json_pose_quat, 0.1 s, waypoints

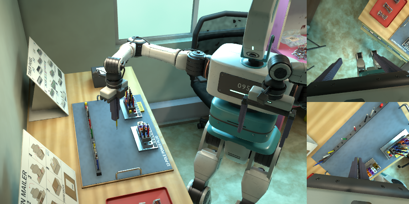R 346 -476 139, 1 -2 -100, -100 6 -1, 4. L 350 130 314, 0 0 -100, 0 -100 0, 128. Base. Camera 1253 233 1035, -71 -40 -58, -51 86 2
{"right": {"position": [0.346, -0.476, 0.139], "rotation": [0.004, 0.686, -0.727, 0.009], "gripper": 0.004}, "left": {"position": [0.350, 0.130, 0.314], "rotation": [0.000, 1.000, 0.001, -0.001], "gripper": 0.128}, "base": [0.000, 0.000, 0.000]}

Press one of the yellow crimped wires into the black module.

{"right": {"position": [0.297, -0.378, 0.145], "rotation": [0.003, 0.689, -0.725, 0.002], "gripper": 0.000}, "left": {"rotation": [0.001, 1.000, 0.001, 0.000]}}
